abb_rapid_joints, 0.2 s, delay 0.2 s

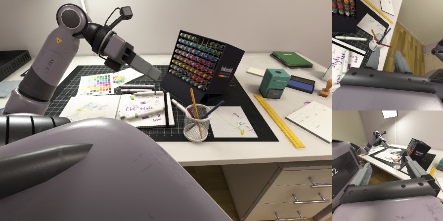R joints 54 21 -15 99 -65 81 -39, 421 -69 336, -17 98 -7, 98 17 8, 94. L joints -29 57 72 121 -67 88 1, 318 420 233, 62 -54 -57, -37 -84 40, 42. Torso joints 248. Camera 108 70 434, 45 64 -62, 81 -58 0
T_ROB_R: MoveAbsJ [54.2,21.0,-15.4,98.5,-64.7,81.3,-39.4], vmax, fine, tool0;
T_ROB_R: g_MoveTo 94.0;
T_ROB_L: MoveAbsJ [-29.3,57.4,72.0,121.2,-66.7,88.3,1.4], vmax, fine, tool0;
T_ROB_L: g_MoveTo 42.0;
Set_torso [247.8];

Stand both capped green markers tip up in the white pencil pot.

T_ROB_L: MoveAbsJ [-34.6,65.8,60.3,115.2,-81.6,85.2,-3.8], vmax, fine, tool0;
